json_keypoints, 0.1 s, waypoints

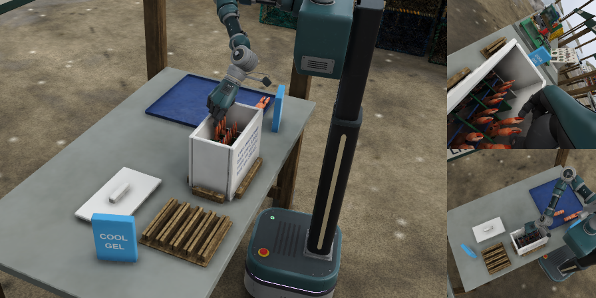R 323 213 199, 27 -4 -96, 16 99 0, 17, tips 15 25 124, 15 69 125, 6 45 63, -11 43 56, -22 42 51. Base. Camera -4 1546 1063, 18 -79 -58, -97 -25 4
{"arm": {"points": [290.6, 218.0, 314.0, 319.8, 194.8, 198.5, 325.8, 231.2, 198.6], "thumb": [14.9, 24.9, 123.8], "index": [15.3, 68.6, 125.0], "middle": [6.5, 44.9, 63.1], "ring": [-10.5, 42.7, 55.7], "little": [-22.0, 41.5, 51.1]}, "base": [0.0, 0.0, 0.000]}

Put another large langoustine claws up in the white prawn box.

{"arm": {"points": [290.3, 217.6, 314.0, 319.7, 193.5, 198.5, 325.8, 232.4, 198.6], "thumb": [14.9, 23.9, 123.8], "index": [15.1, 70.8, 125.1], "middle": [6.5, 45.0, 63.1], "ring": [-10.8, 43.0, 55.2], "little": [-21.2, 40.6, 52.0]}, "base": [0.2, 0.3, 0.000]}
